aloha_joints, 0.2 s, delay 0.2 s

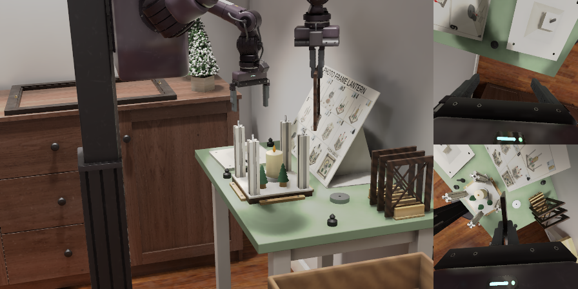R joints 126 29 -118 107 -73 26 -80, 461 -120 338, 1 -1 -100, 90 -43 1, 7. L joints 98 71 -122 105 -66 -4 45, 412 375 136, 0 0 -100, -97 -23 0, 110. Torso joints 813. Base. Camera -124 -1646 682, 19 93 -31, 98 -21 -4
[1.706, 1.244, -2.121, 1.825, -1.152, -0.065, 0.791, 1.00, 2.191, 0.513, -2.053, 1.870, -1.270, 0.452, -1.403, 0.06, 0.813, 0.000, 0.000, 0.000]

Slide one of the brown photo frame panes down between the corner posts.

[1.705, 1.241, -2.121, 1.825, -1.152, -0.066, 0.794, 1.00, 2.259, 0.342, -2.026, 1.910, -1.169, 0.533, -1.594, 0.00, 0.813, 0.000, 0.000, 0.000]
